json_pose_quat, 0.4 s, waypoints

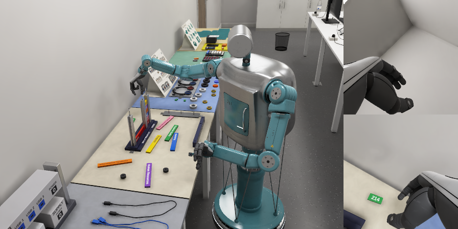R 425 -640 195, -1 26 -97, 61 -76 -21, 23, tips 15 20 125, 15 73 125, 6 44 74. L 542 236 221, 70 70 -17, -13 -12 -98, 32, tips 14 -23 125, 21 -70 125, 4 -70 125. Base. Camera 1105 1110 1005, -41 -78 -47, -87 49 -6
{"right": {"position": [0.425, -0.640, 0.195], "rotation": [0.124, -0.938, -0.321, -0.039], "gripper": 0.023, "thumb": [0.015, 0.020, 0.125], "index": [0.015, 0.073, 0.125], "middle": [0.006, 0.044, 0.074]}, "left": {"position": [0.542, 0.236, 0.221], "rotation": [0.595, -0.707, 0.297, -0.242], "gripper": 0.032, "thumb": [0.014, -0.023, 0.125], "index": [0.021, -0.070, 0.125], "middle": [0.004, -0.070, 0.125]}, "base": [0.000, 0.000, 0.000]}

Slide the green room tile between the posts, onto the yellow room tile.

{"right": {"position": [0.482, -0.641, 0.115], "rotation": [0.146, -0.861, -0.415, -0.256]}, "left": {"position": [0.542, 0.236, 0.220], "middle": [0.005, -0.070, 0.125]}}
